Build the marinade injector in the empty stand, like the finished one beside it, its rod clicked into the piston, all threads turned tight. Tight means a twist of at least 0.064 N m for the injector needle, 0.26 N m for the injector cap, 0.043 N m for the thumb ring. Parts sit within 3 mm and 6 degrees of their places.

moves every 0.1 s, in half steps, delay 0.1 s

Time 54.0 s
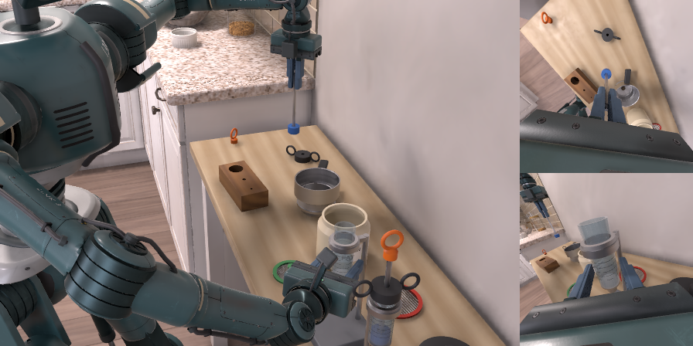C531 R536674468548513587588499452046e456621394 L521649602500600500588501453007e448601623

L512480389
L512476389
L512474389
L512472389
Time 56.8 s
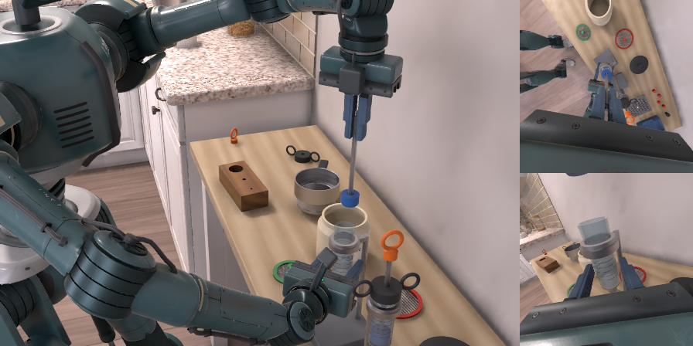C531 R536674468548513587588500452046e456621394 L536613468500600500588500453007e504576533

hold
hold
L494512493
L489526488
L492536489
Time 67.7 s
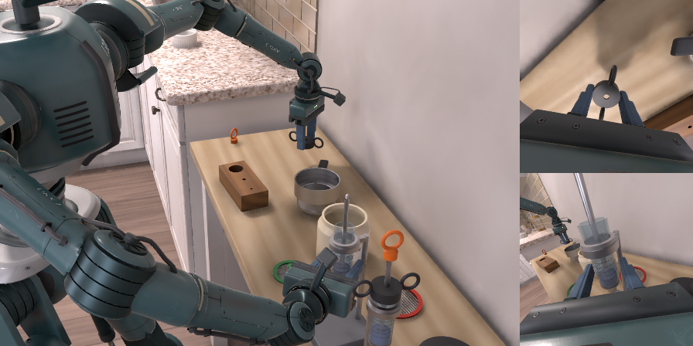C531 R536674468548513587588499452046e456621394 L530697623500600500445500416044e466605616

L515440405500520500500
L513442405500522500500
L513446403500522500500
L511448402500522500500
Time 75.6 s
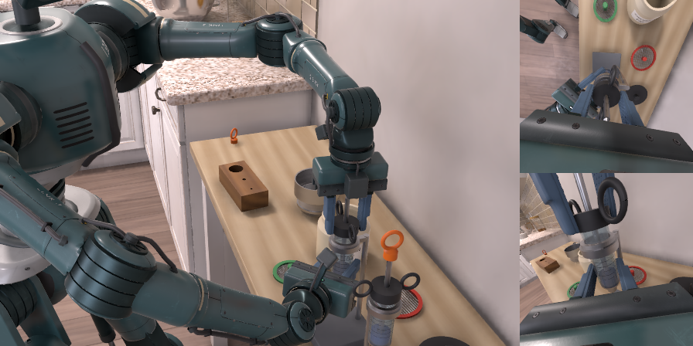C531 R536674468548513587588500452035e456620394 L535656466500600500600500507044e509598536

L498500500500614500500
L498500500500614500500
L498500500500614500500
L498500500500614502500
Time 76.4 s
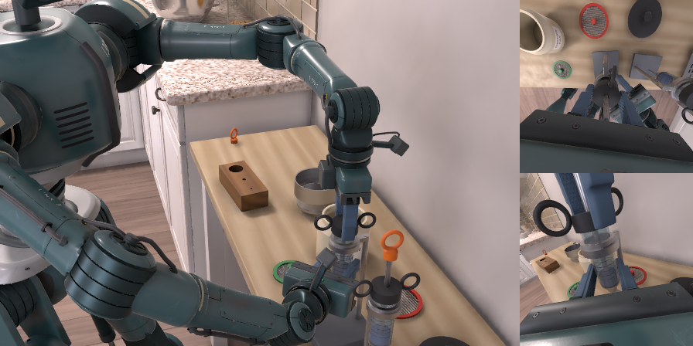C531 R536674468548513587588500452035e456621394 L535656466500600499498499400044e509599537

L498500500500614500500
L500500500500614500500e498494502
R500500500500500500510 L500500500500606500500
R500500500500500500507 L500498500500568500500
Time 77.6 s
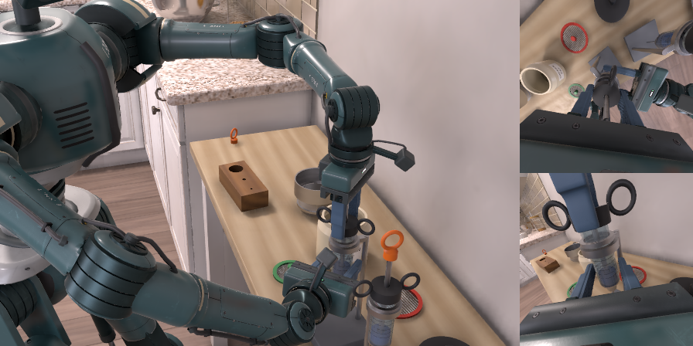C531 R536674468548513587588500452042e456620394 L535656466500600500459500409044e509599537

L500498500500386502500
L500498498500388500500
L500498498500388500500
L500498500500386500500
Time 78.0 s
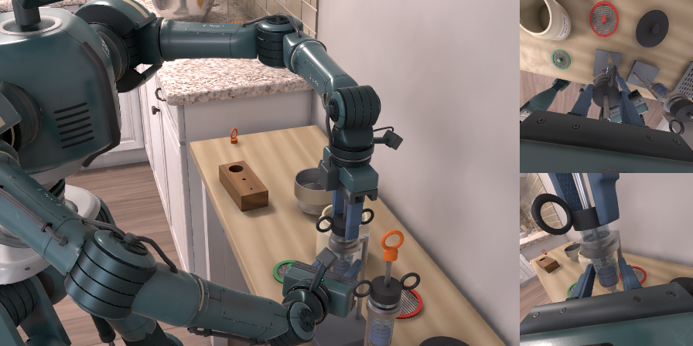C531 R536674468548513587588500452042e456620394 L535655466500600500539500408044e509598536

L500500500500386500500
L500500500500386500500
L500498500500386500500
L502498500500388500500
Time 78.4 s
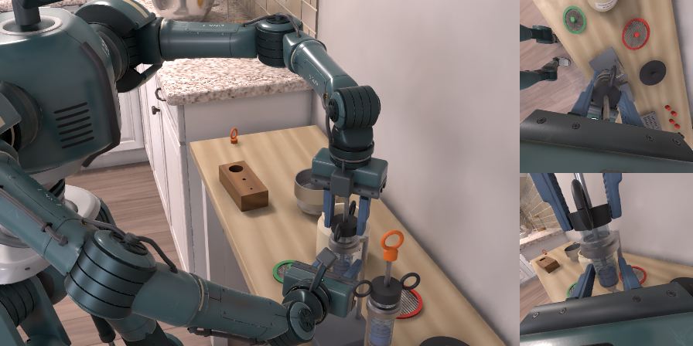C531 R536674468548513587588500452042e456620394 L535655466500600500595500467044e509598536

L502500500500388500500e498490502
L500500500500386500500
R500500500 L500498500500386500500
L500500502500388502500
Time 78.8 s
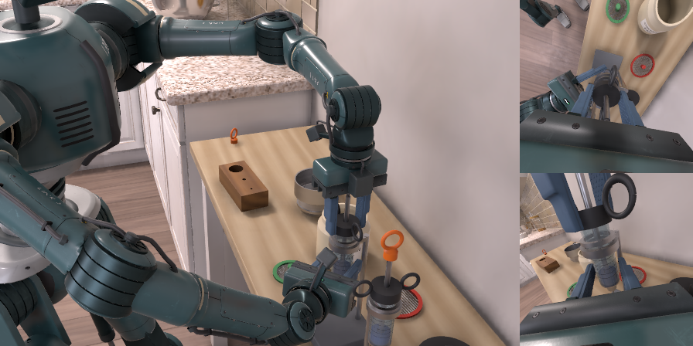C531 R536674468548513587588500452042e456620394 L535655466500600500588500548044e509597536

L500498502500388500500
L500500502500386500500
L500500500500386500500
L500500500500386502500
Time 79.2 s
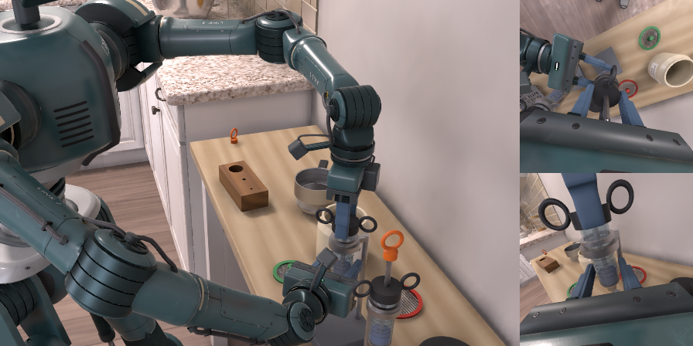C531 R536674468548513587588500452042e456620394 L536655466500600500525500597044e509596536

L498498500500386502500
L498498500500388500500
L498498502502388500500
L500500502500386500500e498486502
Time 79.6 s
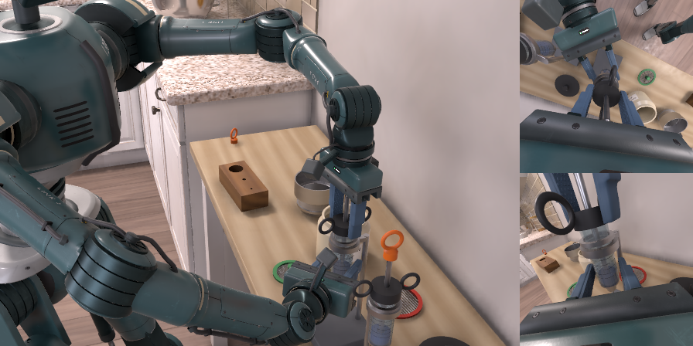C531 R536674468547513587588500452042e456620394 L535655466500600500446500584044e509596536

L500500500500386502500
L498500500500388502500
R500500500500500500487 L498500500502394502500
R500500500 L498500500500430500500
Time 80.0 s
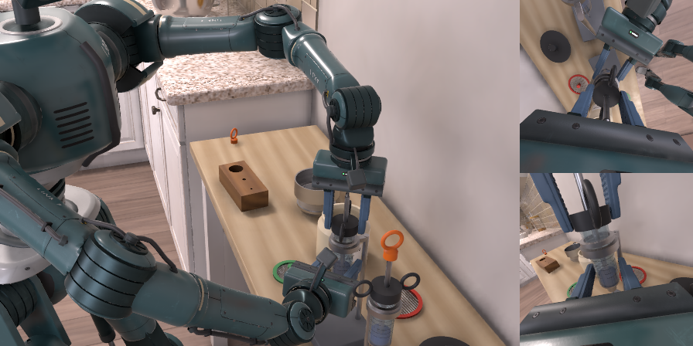C531 R536674468548513587588500452042e456620394 L535656466500600500402500517044e509594536

L498498500500470500500
L498498500500492500500
hold
hold
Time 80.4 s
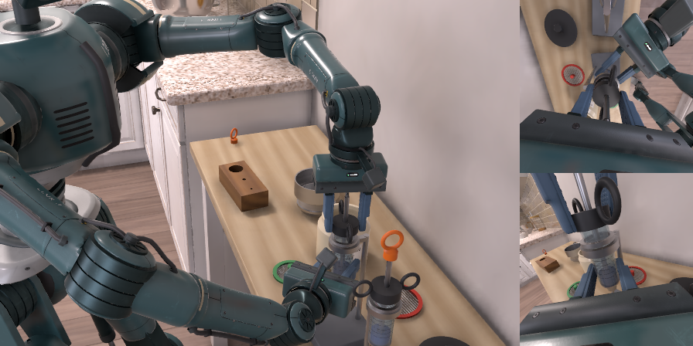C531 R536674468547513587588499452035e456620394 L535655466500600500400500494044e509593536

R500500500500500500490
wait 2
L500500500500546502500
L500500500500592502500
L500500500500612500500
L500498500500612500500
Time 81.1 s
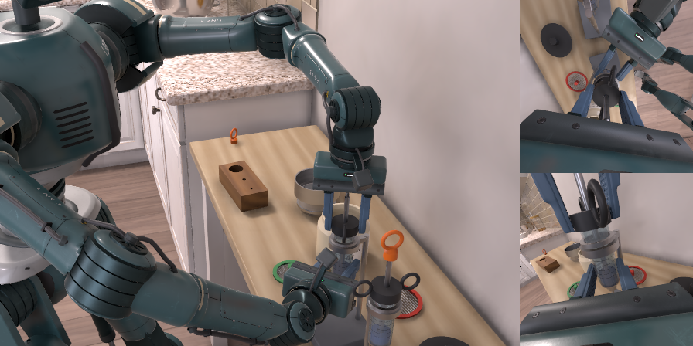C531 R536674468547513587588500452035e456620394 L535656466499600500404500526044e509594536

L500498500500614500500
L500500500500614500500
L500500500500614500500
L500500500500614500500
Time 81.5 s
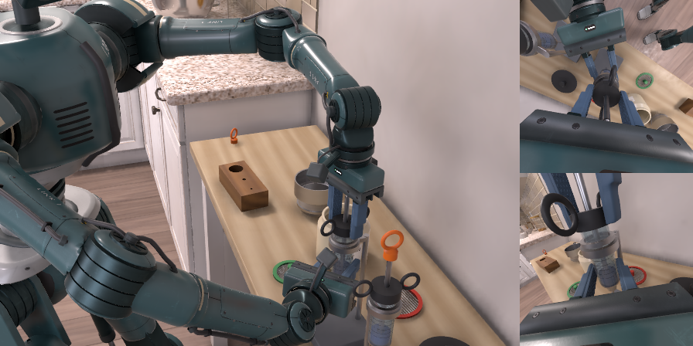C531 R536674468547513587588500452035e456620394 L535656466500600500454500589044e509595536

L500498500500614500500
L500498500500614500500
L500498500500614500500
L500500498500614500500
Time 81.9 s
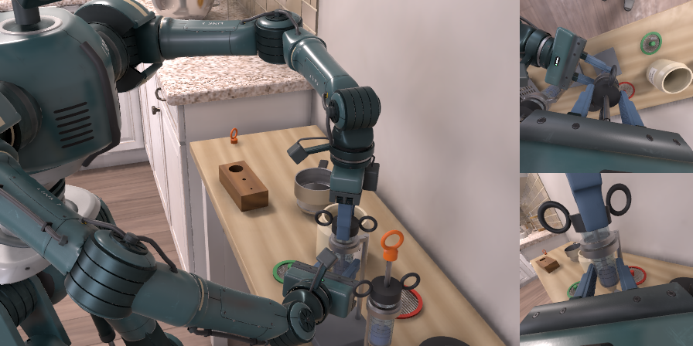C531 R536674468547513587588500452035e456620394 L535656466500600500535500594044e509597536

L500500498500614500500
L500500498500614500500
R500500502 L500498500500614500500
L498498500500614500500
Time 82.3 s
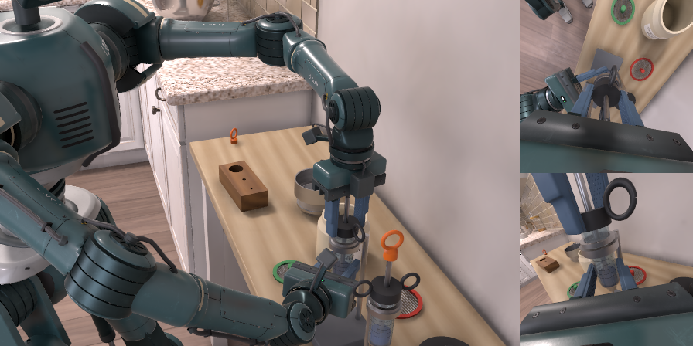C531 R536674468547513587588500452035e456620394 L535656466500600500593500538044e509598536

L498498498500614500500
L498498498500614502500
L498498498500614502500
L498498498500614500500
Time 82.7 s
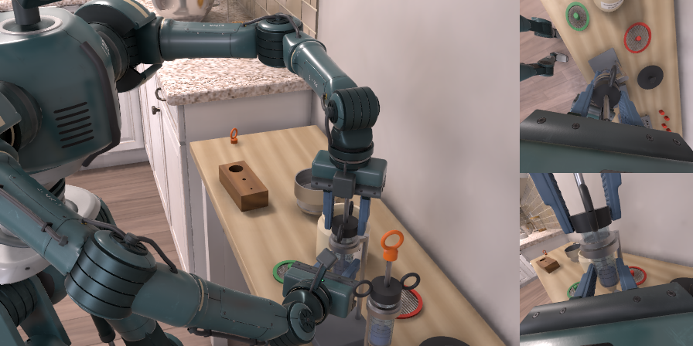C531 R536674468547513587588500452035e456621394 L535656466501600500590500457044e509598536

L498500500500614500500
L498500500500614502500
L498498500500614502500
L498498500500614500500
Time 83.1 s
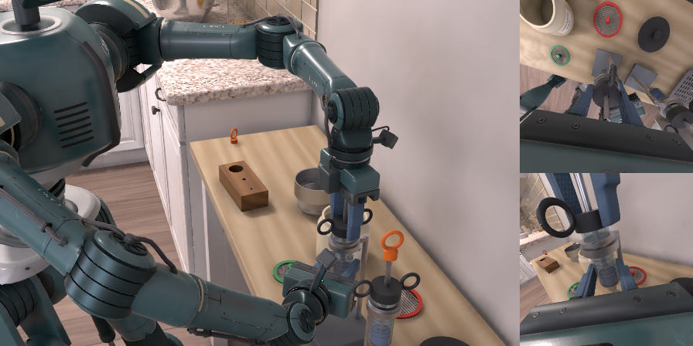C531 R536674468547513587588500452035e456621394 L535656466500600500529500404044e509599537

L498498500500614500500
L500498500500614500500
L500498500500614500500e500496500
R500500500500500502510 L500498500500606500500
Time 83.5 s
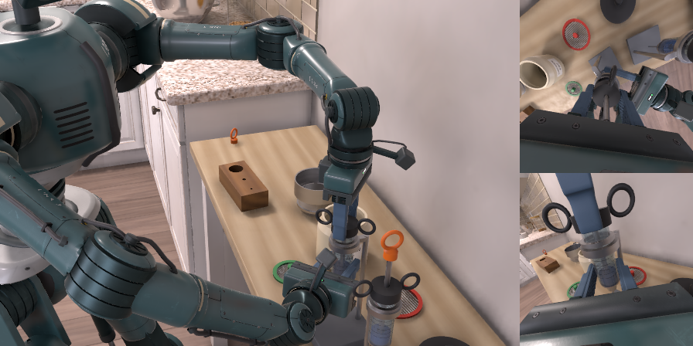C531 R536674468547513587588499452035e456621394 L535656466500600500449500414044e509600537

R500500500500500502507 L498498500500568500500
L500500500500526500500
L500500502
L500500502500492500500
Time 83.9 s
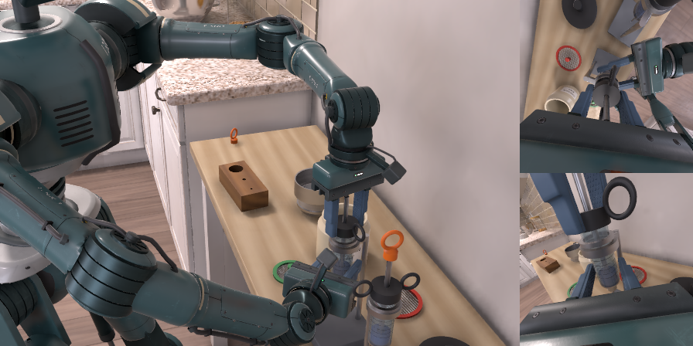C531 R536674468547513587588500452042e456620394 L535656466500600500413500450044e509599537

R500500500 L500498500500454500500
L500498500500414502500
L500496500500392502500
L498498498500386500500
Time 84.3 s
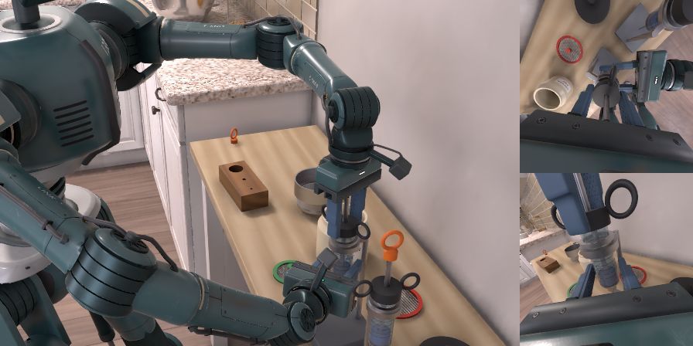C531 R536674468547513587588500452042e456620395 L535656466500600500433500425044e509599537

L500498498500386500500
L500498500500388500500
L500498500500388500500e500490498
L500498500500386500500
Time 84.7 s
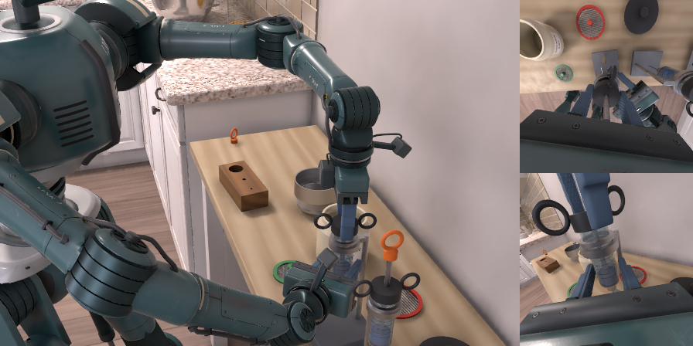C531 R536674468547513587588500452042e456620395 L535656466500600500510500400044e509599536

L500498498500386502500
L500498500500386502500
L500500500500388500500
L500500500500388500500
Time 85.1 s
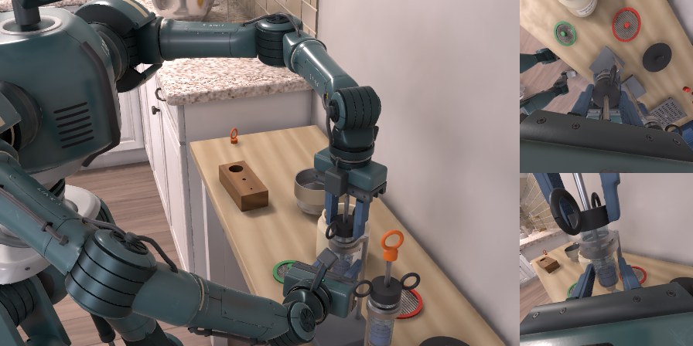C531 R536674468547513587588500452042e456620394 L535655466499600500580501440044e509598536

L502498500500386500500
L502498500500386500500
L500498500500386500500
L500500500500386500500
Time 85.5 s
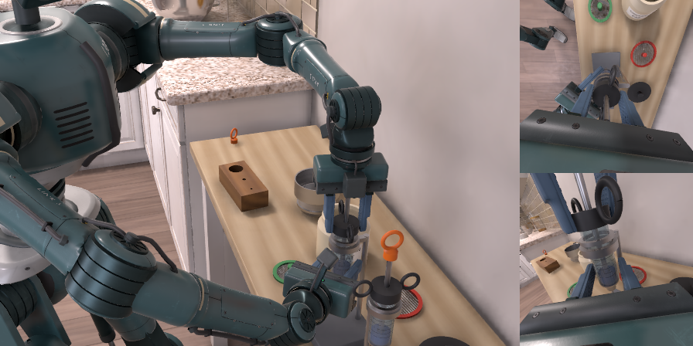C531 R536674468547513587588500452042e456620394 L535655466500600500598500518044e509598536

L500500502500388500500
L500500502500388500500
L500498502500386500500
L500498500500386502500e499488496
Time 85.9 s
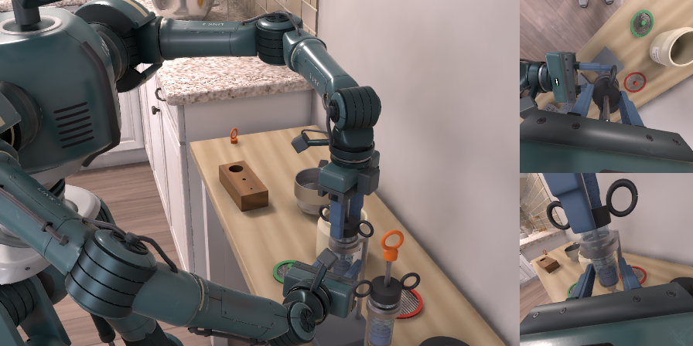C531 R536674468547513587588500452042e456620394 L535656466500600500553500585044e509597536

L500500500500386502500
L498500500500388500500
L498500500500388500500
L500498502500386502500
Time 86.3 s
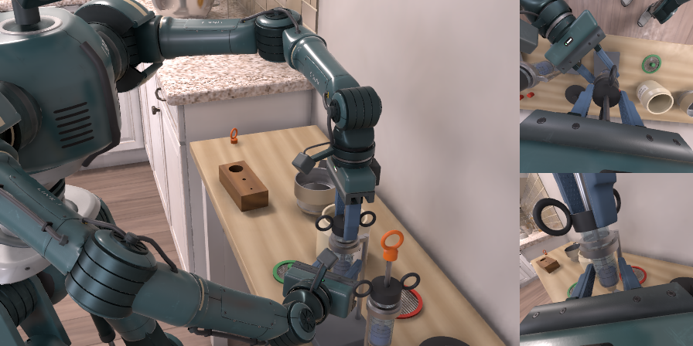C531 R536674468547513587588500452042e456620394 L535656466500600500474500596044e509595536

L500498500500386502500
L498500500502386500500
L498502500502388500500
R500500500500500498487 L498502500500394500500
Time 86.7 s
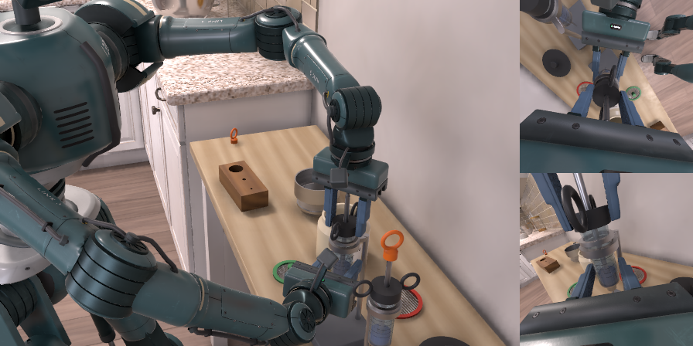C531 R536674468547513587588500452042e456620394 L535656466500600500411500545044e509594536

L498500500500430502500
L500498500500470502500
L498498500500492502500
hold
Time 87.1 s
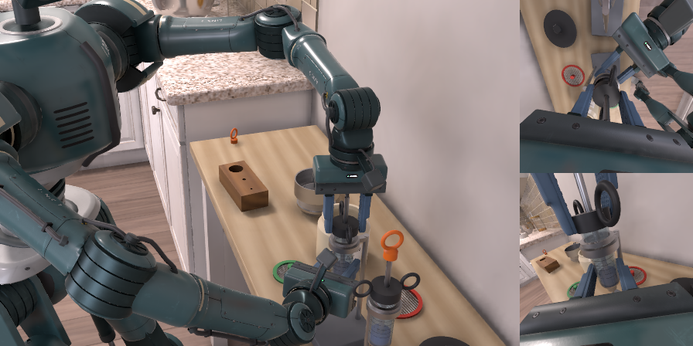C531 R536674468547513587588499452035e456621394 L535656466500600500400500495044e509594536

hold
R500500500500502500490 L500498500500546500500
L500498500500592500500
L500498500500612500500
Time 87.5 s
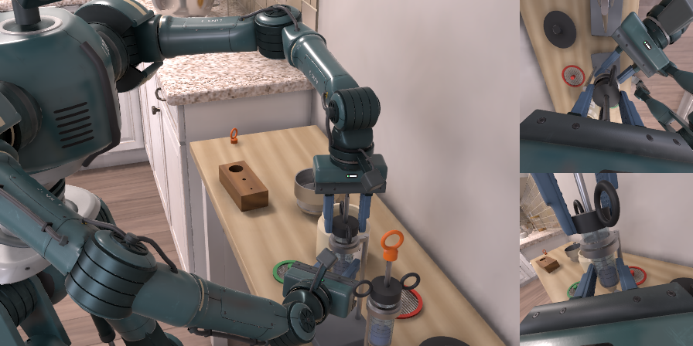C531 R536674468548513587588499452035e456621394 L535656466500600500400500506044e509594536

L500500500500614500500
L500500500500614500500
L500498500500614500500
L500498500500614500500
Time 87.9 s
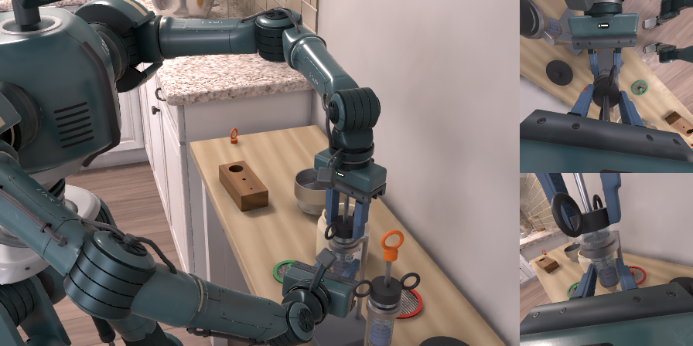C531 R536674468548513587588500452035e456621394 L535656466500600500437500577044e509596536

L500498500500614500500
L500498500500614502500
L500498500500614502500
L500498498500614500500
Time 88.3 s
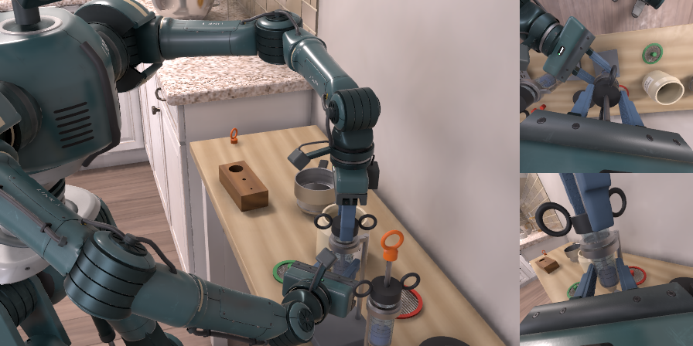C531 R536674468548513587588500452035e456621394 L535656466500600500515500599044e509597536

L500498498500614500500
L500498498500614500500
L500498498498614500500
L500498500498614500500
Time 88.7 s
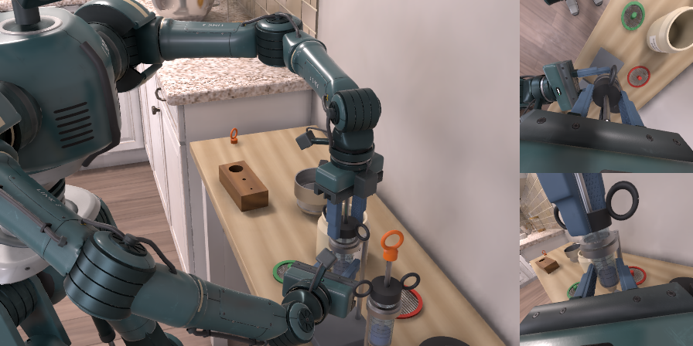C531 R536674468548513587587500452035e456621394 L535656466500600501583499556044e509598536

L500498500498614500500
L498498498498614500500
L498498498500614500500e499496504
L498498498500614500500
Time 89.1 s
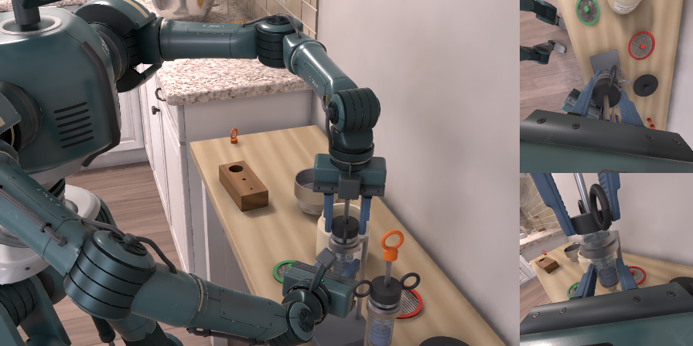C531 R536674468548513587588500452035e456621394 L535656466500600500597500476044e509599536

L500498500500614500500
L498498500500614502500
L498498500500614502500
L498498500500614500500
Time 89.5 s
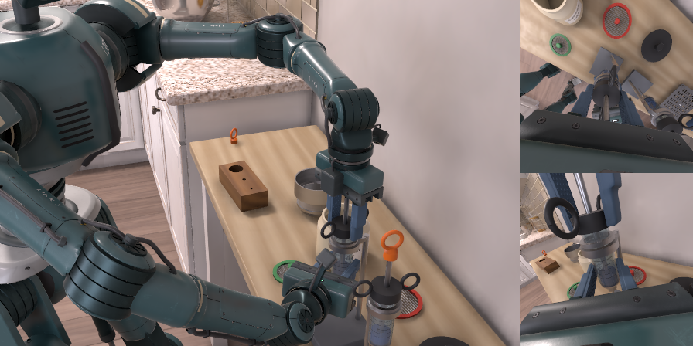C531 R536674468548513587588500452035e456621394 L535656466500600500548500412044e509599536

L500498500500614500500
L500498500500614500500
L500498500500614500500
L498498500500614500500
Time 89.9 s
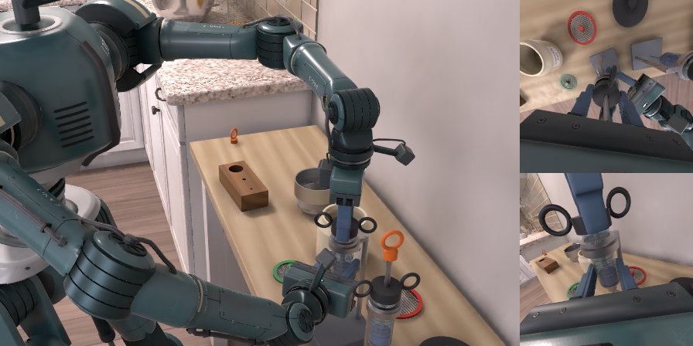C531 R536674468548513587588500452035e456621394 L535656466500600500467500405044e509599537

R500500502498498500510 L500498500500606500500
R500500500498500500507 L500498500500568500500
R500500500500500500500 L500498500500526500500
R500500500
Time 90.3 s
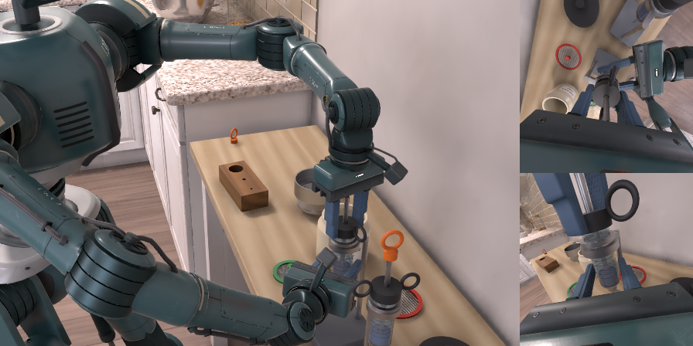C531 R536674468548514587588499452042e456620394 L535656466500600500414500449044e509600537

L500498502500492500500
L500498502500456500500
L500498500500418500500
L500498498500398500500
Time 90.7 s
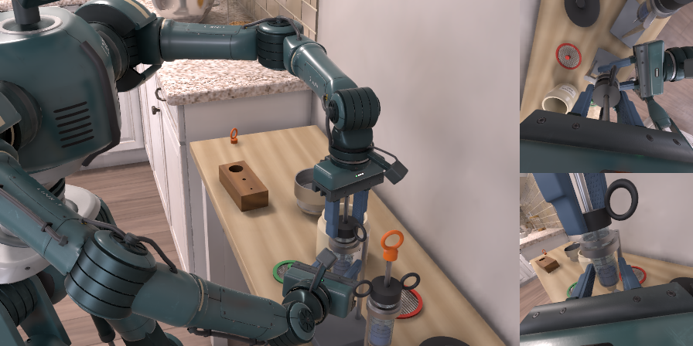C531 R536674468548513587588499452042e456621394 L535656466500600500420500440044e509600537

L500498498500394502500
L500498500500394502500e498490502
L500498500500394500500
L500498500500394500500
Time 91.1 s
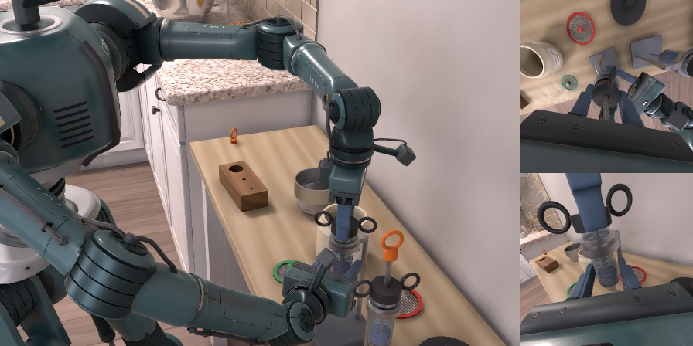C531 R536674468548513587588499452042e456620394 L535656466499600500484500401044e509599536

R500500500 L500500500500394500500
L500500500500394500500
L500500500500394500500
L500500498500394500500
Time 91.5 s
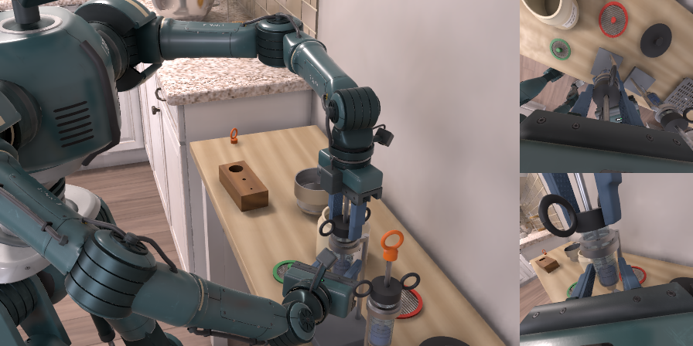C531 R536674468548513587588499452042e456620394 L535656466500600500557500418044e509598536

L500498498500394500500
L500498500500394500500
L500498500500394500500
L502500500500394500500
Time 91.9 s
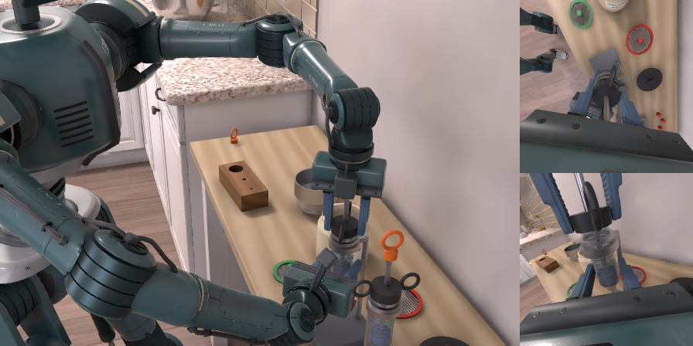C531 R536674468548513587588499452042e456620394 L535656466500600500598500482044e509598536

L502500500500394500500
L500498502500394502500
L500498502500394500500e498488502
L500498500500394500500
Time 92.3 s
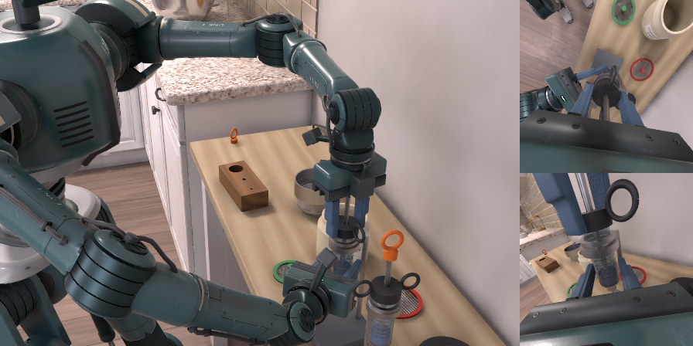C531 R536674468548513587588499452042e456620394 L535656466500600501583500556044e509598536

L500498500500394500500
L500498500500394500500
L500500502500394500500
L498500502500394500500
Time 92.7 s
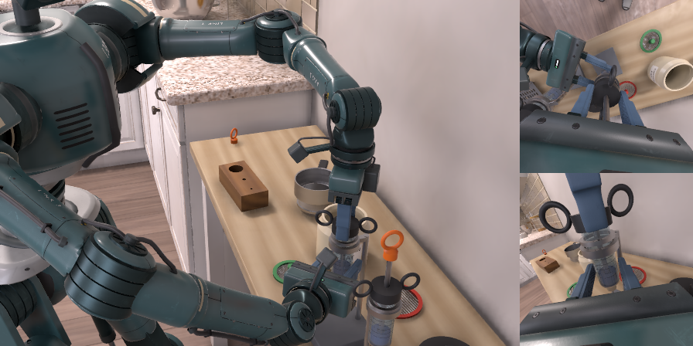C531 R536674468548513587588499452042e456621394 L535656466500600500520500598044e509596536

L498500502500394502500
L500500500500394502500
R500500500500500500487 L500502500500400502500
L498500500500434500500
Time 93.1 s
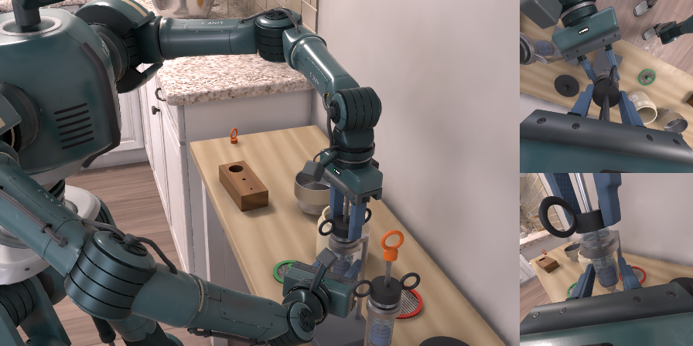C531 R536674468548513587588499452042e456621394 L535656466499600500446500584044e509596536

L498498500500472500500
hold
hold
hold
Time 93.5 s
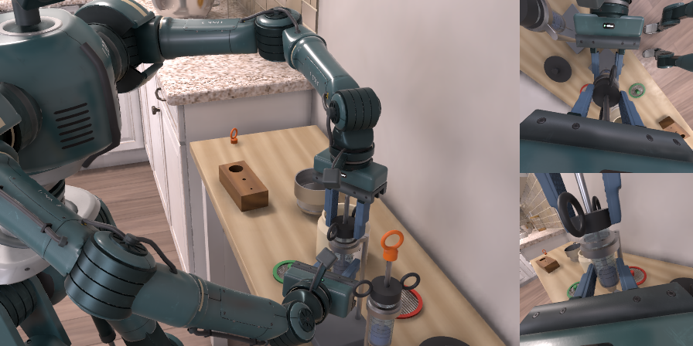C531 R536674468547513587588499452035e456621394 L535656466500600500423500564044e509595536

R500500500500500500490 L500500500
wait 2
L500498500500538500500
L500498500500576500500
L500500500500592500500
L500500500500594500500
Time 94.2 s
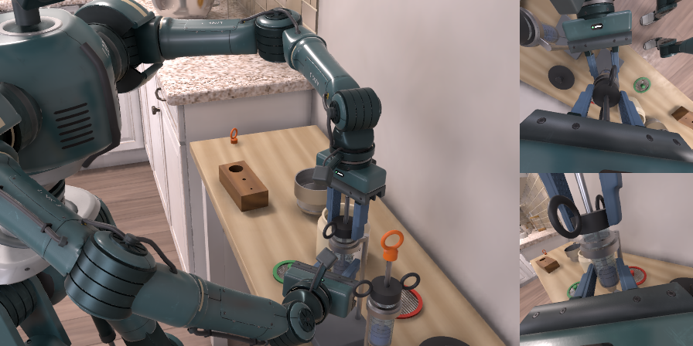C531 R536674468548513587588499452035e456621394 L535656466499600500443500582044e509596536

L500500500500596500500
L500498500500596500500
L500498500500594500500
L500500498500594500500
